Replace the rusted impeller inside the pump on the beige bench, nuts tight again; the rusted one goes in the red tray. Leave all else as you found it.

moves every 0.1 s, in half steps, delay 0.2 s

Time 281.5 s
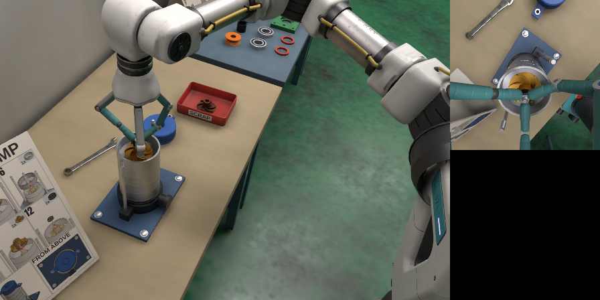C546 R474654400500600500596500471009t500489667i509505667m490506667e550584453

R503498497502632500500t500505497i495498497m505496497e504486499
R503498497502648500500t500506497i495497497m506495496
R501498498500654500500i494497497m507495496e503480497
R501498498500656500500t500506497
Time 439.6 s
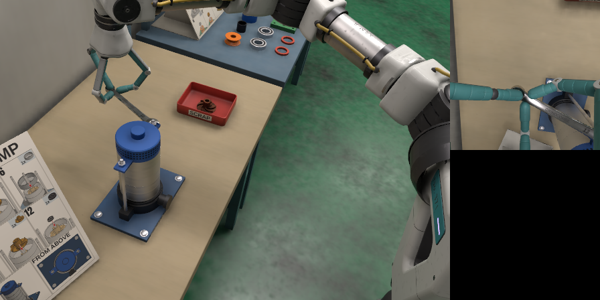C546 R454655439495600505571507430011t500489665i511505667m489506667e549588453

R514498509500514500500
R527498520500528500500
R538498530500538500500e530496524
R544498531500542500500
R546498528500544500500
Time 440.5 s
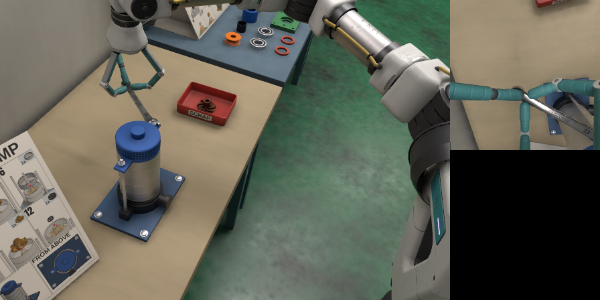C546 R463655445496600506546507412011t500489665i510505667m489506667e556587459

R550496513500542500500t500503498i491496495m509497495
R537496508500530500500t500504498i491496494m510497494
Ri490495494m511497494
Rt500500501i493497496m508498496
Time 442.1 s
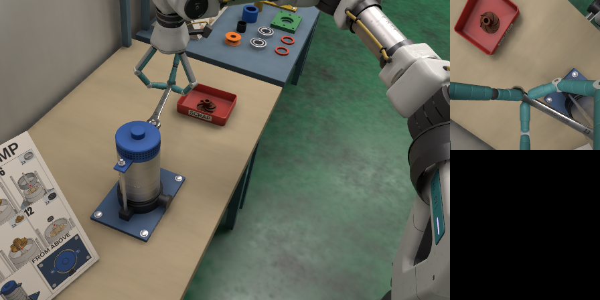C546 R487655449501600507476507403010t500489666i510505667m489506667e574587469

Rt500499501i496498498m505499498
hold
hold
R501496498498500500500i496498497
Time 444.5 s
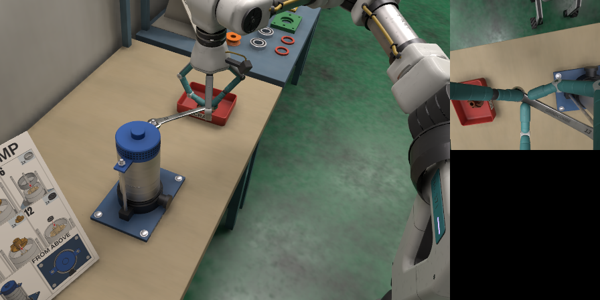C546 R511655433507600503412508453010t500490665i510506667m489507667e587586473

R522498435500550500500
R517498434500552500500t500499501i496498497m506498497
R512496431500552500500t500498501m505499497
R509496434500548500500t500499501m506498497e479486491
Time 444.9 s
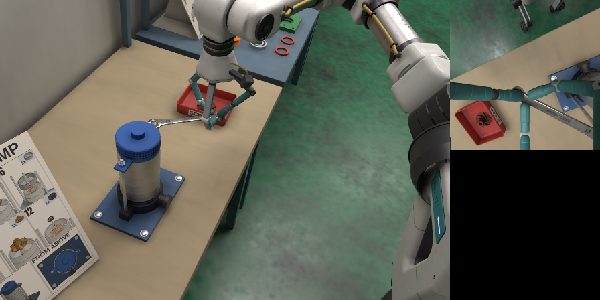C546 R514655424507600502403507479010t500491665i509505667m489507667e586585473

R505496450500534500500
Rt500501500i495497496m508497496
hold
Rt500499501i497498497m505498497
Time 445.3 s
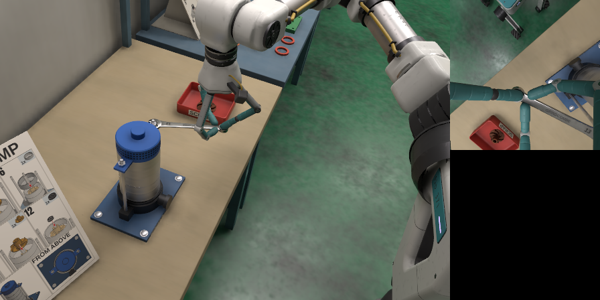C546 R515655415508600500400508504010t500490665i509506667m489507667e582582471

hold
Rt500500501i496497497m507498497
R500498482500508502500i495497496m508497496
R498498466500522502500t500501500i494497496m509497495
R498498457500528502500
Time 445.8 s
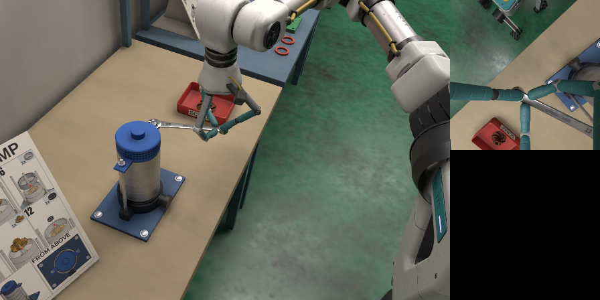C546 R515655415508600500400508506010t500490665i510506667m489507667e582582471

R498496466t500502499i493496495m510496494
hold
Rt500503498i492495494m512495493
Rt500504498i491495493m513495492
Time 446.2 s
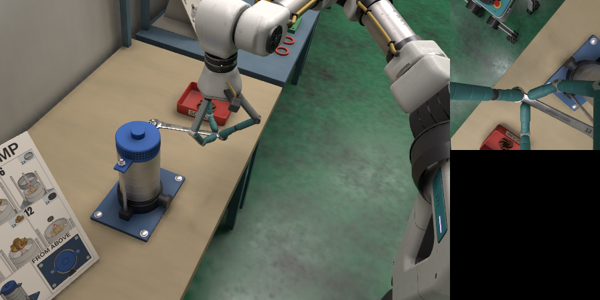C546 R515655410507600499402507519010t500490665i509506667m489507667e579582470

Ri490494493m514494492
R500496490500502500500t500504498
R497496480500510500500t500501500i493496495m511496494
R495496468500518500500t500498502i496498497m506498496
R495498470500516502500t500497502i497499498m505498497
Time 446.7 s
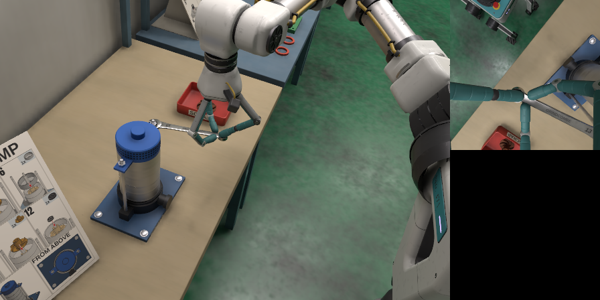C546 R515655410508600498402508520009t500491664i509506666m489507666e579581470

R497498478500510502500
hold
Rt500499501i496498497m506498496
Rt500500501m507497496
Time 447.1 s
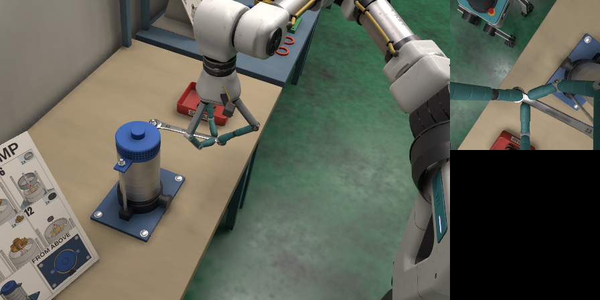C546 R515655407507600498404508528010t500490665i510506667m488507667e577581469

Ri495497497m508497496
R496496484502506501500t500501500i494497496m509496495
R492496473502516500500
R491496469500518500500t500502500i493496495m511495494
R492496475500514502500
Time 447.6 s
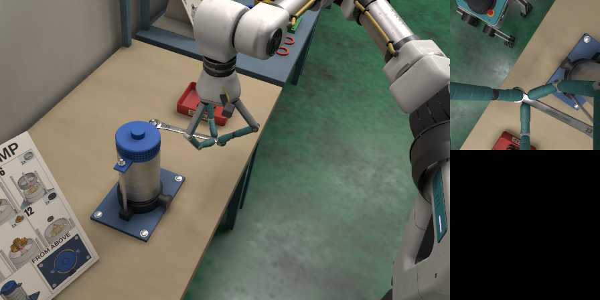C546 R514655406507600498405508531010t500490665i510506667m489507667e577581469

Rt500503499i491496494m512495493
Rt500504498i491495493m513495492
Ri490495493
hold
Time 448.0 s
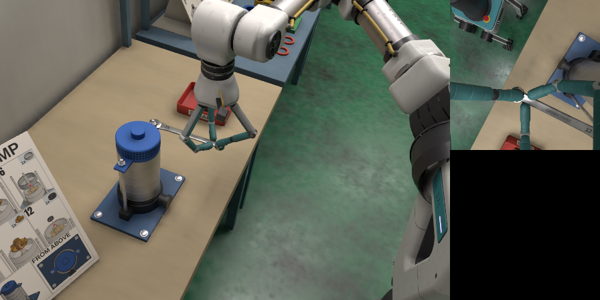C546 R514655403507600497408508538010t500491665i509506667m489507667e575580468

R498496490500500500500
R493496481500508500500e492490494
R489496472500516500500e486492491
R490496474502516501500e488492493
hold
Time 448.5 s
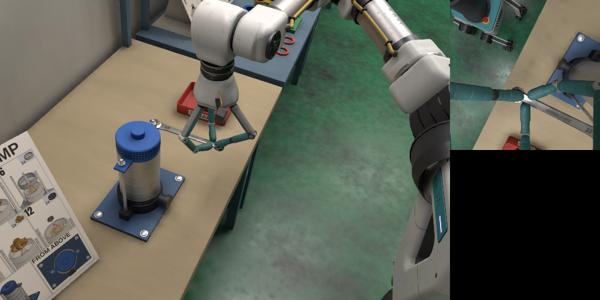C546 R513655402507600497409508541010t500491665i509506667m489507666e574580468

hold
R498496490500500500500
hold
hold
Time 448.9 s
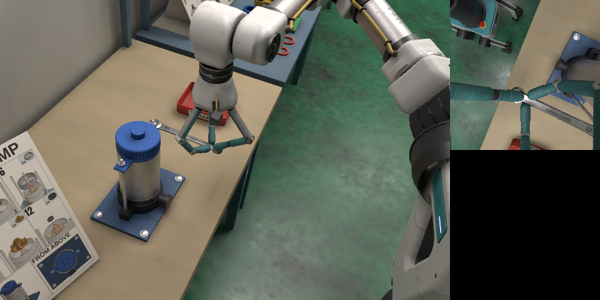C546 R513655401506600497412507546010t500491664i509506667m489507666e573578467

hold
R491496480500508502500
R487496470500516502500
R487496472502516500500
hold
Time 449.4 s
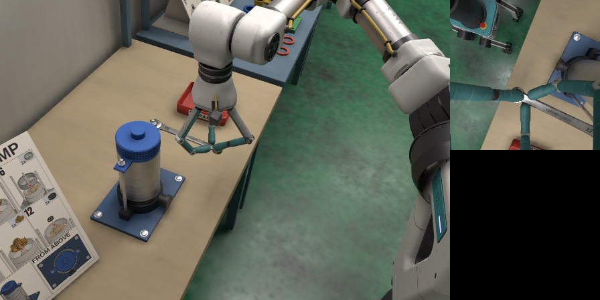C546 R512655400507600496413508548010t500491664i509506667m489507666e572578466

hold
R496496491500500502500
hold
hold
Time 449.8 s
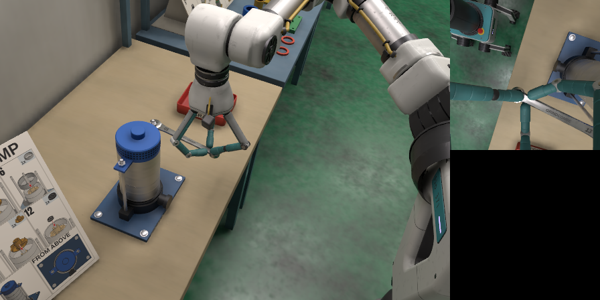C546 R511655398507600496416508554010t500491664i509506667m489507666e570578465

R490498484500508500500
R486498475500516500500
R486496475500516500500
Rt500503500i490496494
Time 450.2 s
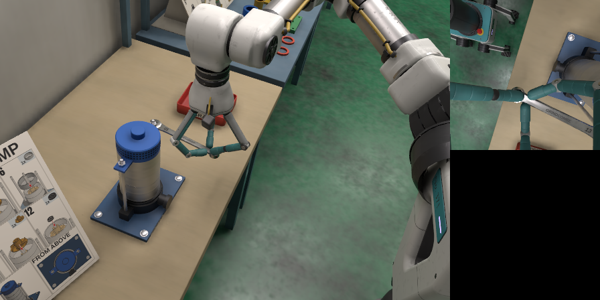C546 R511655397506600496417508555010t500491664i509506667m489507666e570578465

hold
R496496491
hold
Rt500502500
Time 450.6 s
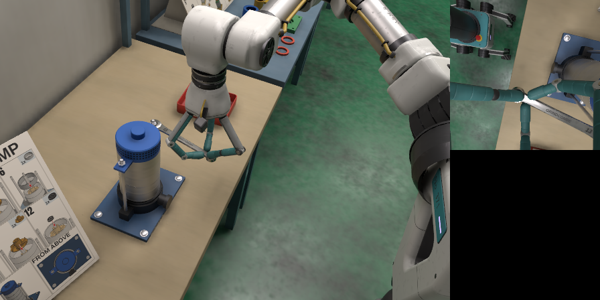C546 R510655395507600495421508561010t500491665i509506667m489507667e568577464

R491496488502504501500i491496494
R485496479502514501500t500501500m512495492
R482496476500518502500i491497494
hold
hold
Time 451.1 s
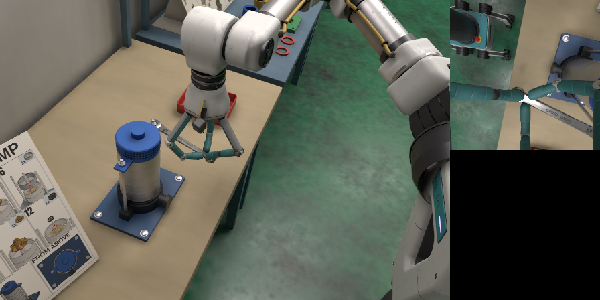C546 R509655394506600495424508564010t500491665i509506667m489507667e566577463

hold
hold
R486496485502508500500
R480496476502516500500
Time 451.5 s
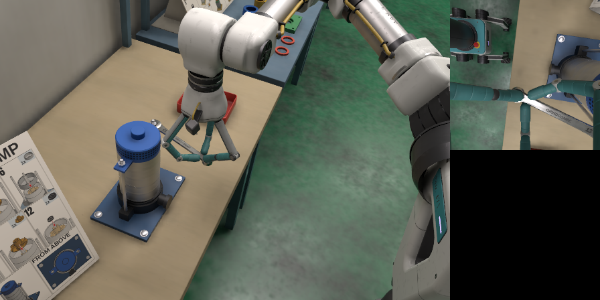C546 R508655393506600495427508567010t500491665i509506667m489507667e566577463

R480496476502516500500
R483496481500510502500
Rt500504497i492495494m510493494
hold
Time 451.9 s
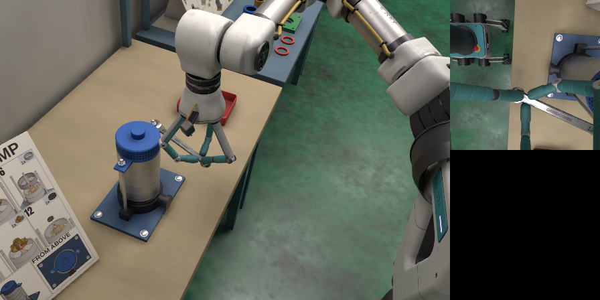C546 R507655392506600495432508572010t500491665i510506667m489508667e564576461

hold
hold
R494494491502490500500t500506497i490495494m511493494e504496501
R502494500502480500500
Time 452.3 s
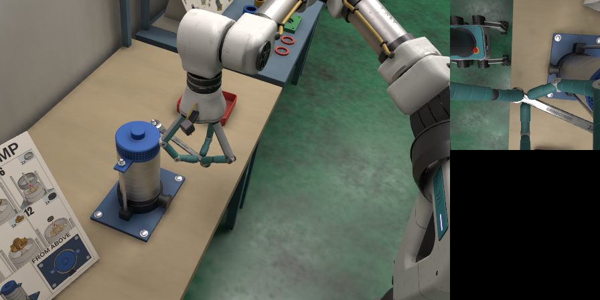C546 R507656392505600494432508573010t500490664i510505666m489507666e564576461

R509494510502472500500
R514494517502470500500
R518494514502476500500t500503498i493496495m509495495
R516496508t500500501i496498498m505498498
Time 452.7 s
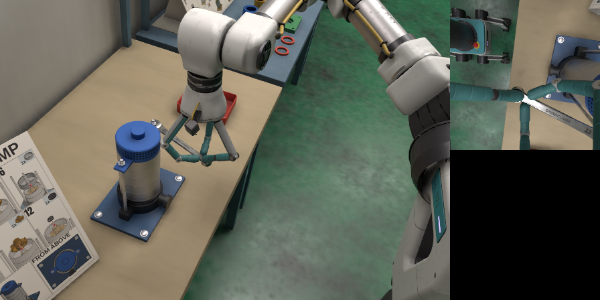C546 R508655393506600495423508564009t500491664i510505667m489506666e566576462

R514496499500496500500t500499501i497499498m504499498
R511496493500502500500
R514496489502504500500
R520494487
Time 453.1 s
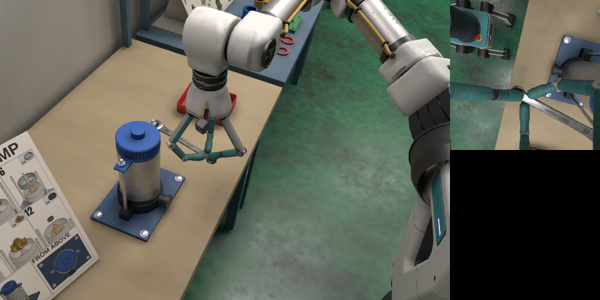C546 R510655394506600495420508560010t500490665i510505667m489506667e568577464

R523490486
R526484488m504499498
R519486491
R511490493
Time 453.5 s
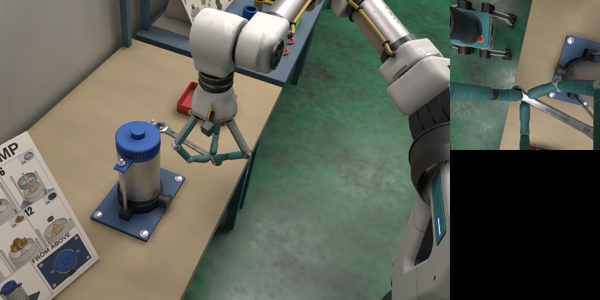C546 R513654393506600496421507561010t500490665i510505667m489506667e569576464

hold
hold
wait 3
R499496496500500502500
hold
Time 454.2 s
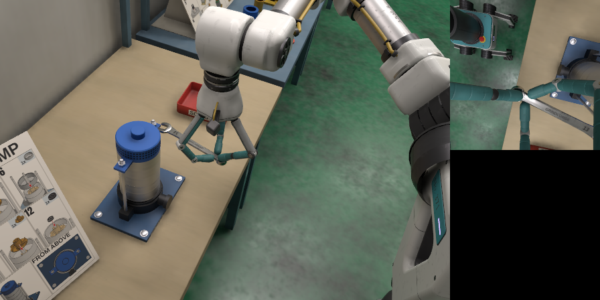C546 R515653392506600496421507561010t500490665i511505667m489506667e569575464

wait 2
R501472498
R500446498500502500500
R492420500500506500500e513466495
R480412503500514498500e508462490
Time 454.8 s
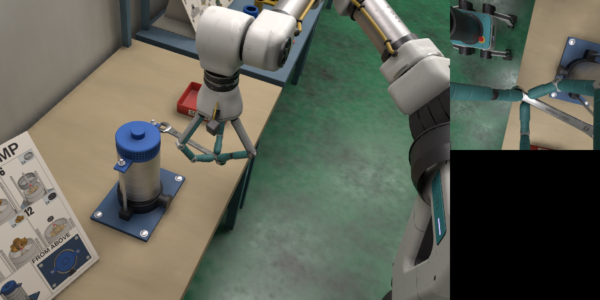C546 R514652392506600496421507561010t500490665i511505667m489506667e570575464

R450428514498528499500e494470485
R419454521497544497500e477484481
R387478533497560497500e461494476
R366490540495572497500e450500471
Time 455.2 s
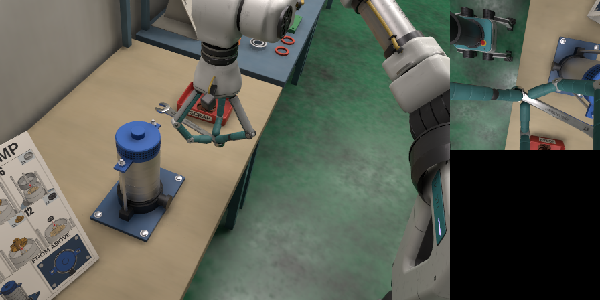C546 R511639393506600495426508566010t500490665i511505667m489506667e570569462

R354494545495578497500e443506466
R352498545496582499500e442506462
R351500546496582499500t500499502i496498497m504500498e436508456
R351498546496582501500e433510450
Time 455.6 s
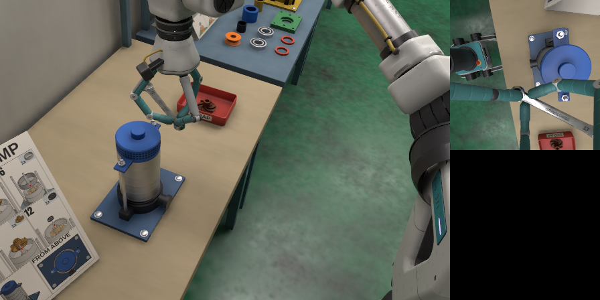C546 R487637399506599489461513591010t500490665i511505667m489506667e560569455

R351498546495582503500e431508444
R352498543495582503500
R352498543495582505500
R356500542497580505500
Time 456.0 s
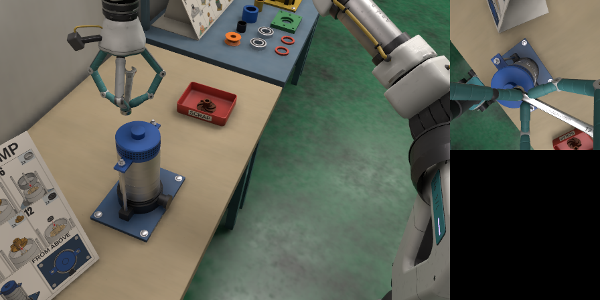C546 R465637406502599484500516599010t500490666i511505667m489506667e551569449

R371506539497572505500t500501499i494498496m505499497
R394520529497560505500m506498497
R427552519499542504500t500502498i493497495m506498496e453542449
R458588512501528504500t500501500m506498497e471548480
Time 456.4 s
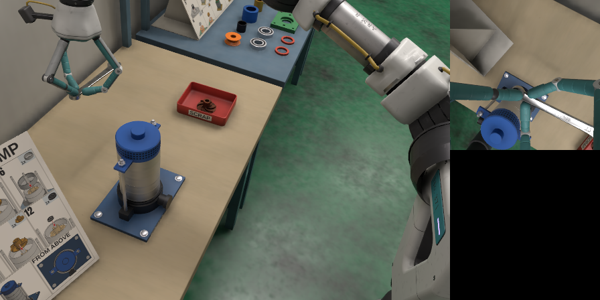C546 R441637413493598482543519588010t500490666i511505667m490506667e538572436

R481622505t500499501i495499497m503499498e489556505
R494640501e493566516
R500650498e493572514
R501654498500502502500i494498496m504499497e493578512
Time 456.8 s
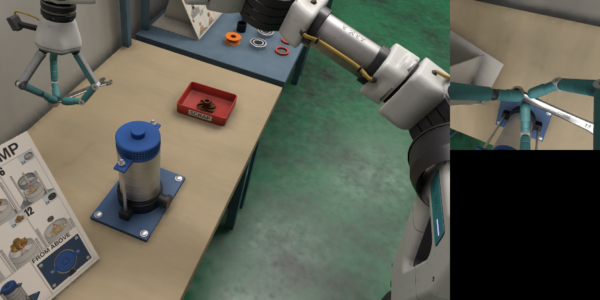C546 R430650416488598483559521578010t500490665i511505667m490506667e532579430

R503650497t500501500m505498497e491576504
R503640497i493497495m506498497
R503614497t500502499i492497495m507497496
R503588495t500503499i491497494m508497496
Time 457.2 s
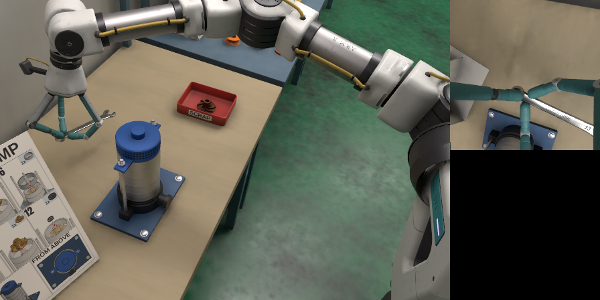C546 R430675416488598483560521577010t500490665i511505667m489506667e531591433

R503564497i491496494
R503552497t500503499i490496494m509496495
R503544497502502501500i490496493
R501540498t500501500i492497495m506498497
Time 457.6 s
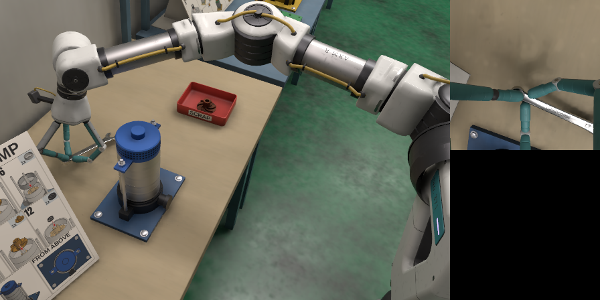C546 R430693416488598483560521577009t500491664i511505667m490506667e530601432

R501526498i492498495m507497496
Rt500502499i491497495m508497496
R503502497t500503498i490497494
R503498497t500504498m509496495
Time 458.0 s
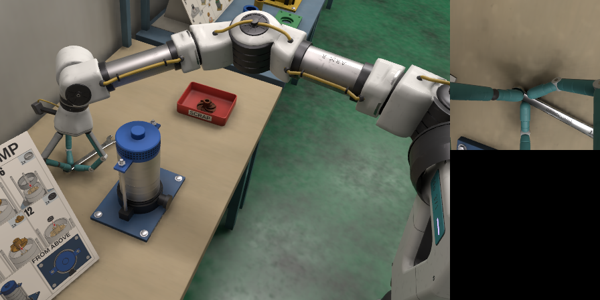C546 R430700416487598484561521577009t500490665i511504667m490506666e529604431

Rm510496495
Ri489496493
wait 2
R503496497i489497494m509496495
R506496499
hold
R504496499
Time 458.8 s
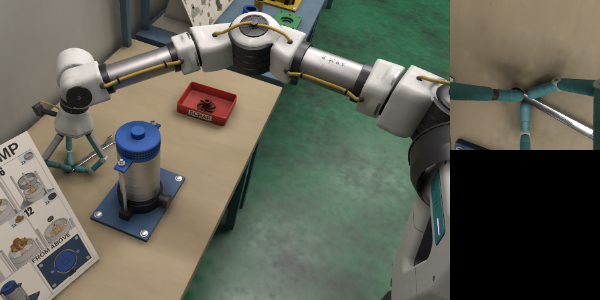C546 R430700416487598484561521577009t500491665i511504667m490506666e529604432

Rm509497495
hold
hold
R503498497498500500500t500501499i495498497m505498498
R503496497495500503500t500499500i499500500m501500500
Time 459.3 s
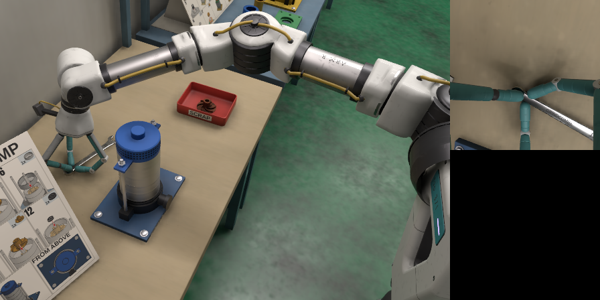C546 R430700416487598484561521577009t500491664i511505667m490506666e530604432

R501496498491500506500i501500500m499500500
R502496500490500509500
R504496499488500509500t500499500i501501499m499501499e516506523
R504494499486500511500t500498500i501501500m499501500
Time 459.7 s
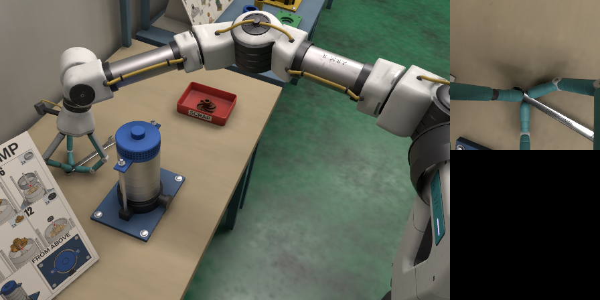C546 R430700416485597481560524576011t500490664i512505667m489506667e531605433

R504492499488500511500t500492501i507505500m493504500
R503492497490500509500t500488502i509507501m491505501
R501494498493500506500t500489502
Rt500494502
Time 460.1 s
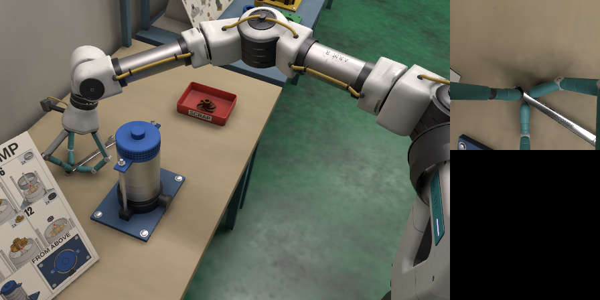C546 R430699416479594474559533574020t500485665i516508667m485508666e534605439

hold
Rt500499501
Rm499501500
hold
R503486497
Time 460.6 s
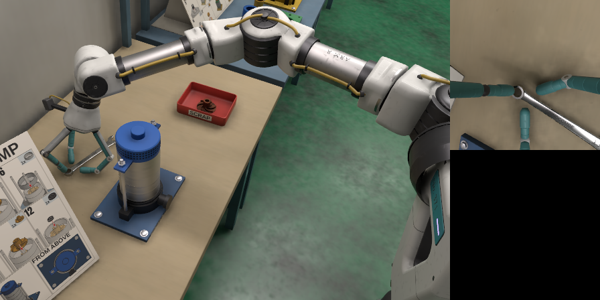C546 R430699416478593472558536573035t500476668i521512668m480512667e535605440

R503466497
R504440501502500500500t500494500i505503500m495503500
R506420509507500494500t500489513i509505513m491505513
R509402522514500489500t500484528i513508528m487508529e490446482
R512384534519500485500t500487525i508505526m492505526e481434472
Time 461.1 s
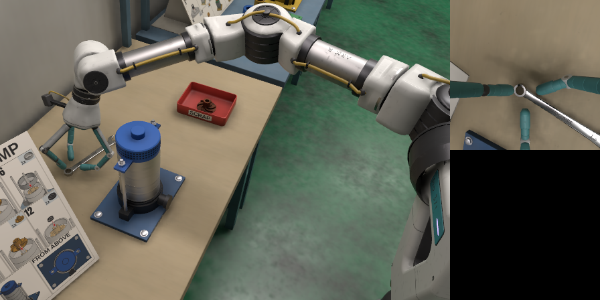C546 R430695416478593472558536573038t500475668i522513668m478513667e536603441

R516372541524500480500t500497513i503502514e478430458
R519364545526500479500t500500504i500500504m500500504e472434451
R519366545527500477500e469442438
R516374543526500479500e468452434
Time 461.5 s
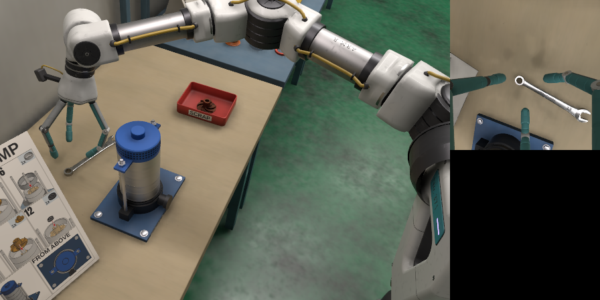C546 R432678422485597481560525576069t500458695i535520696m465521696e535592439

R515392536523500482500e468466434
R513416528517500486500e474480440
R510444516512500491500e477488454
hold
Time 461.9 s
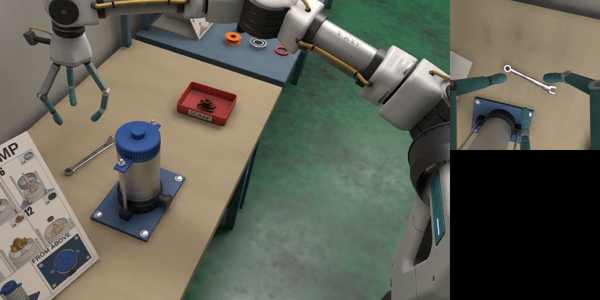C546 R435658430496600495562507578070t500458697i536521697m464521697e531583430

R506486501503500497500
hold
hold
hold
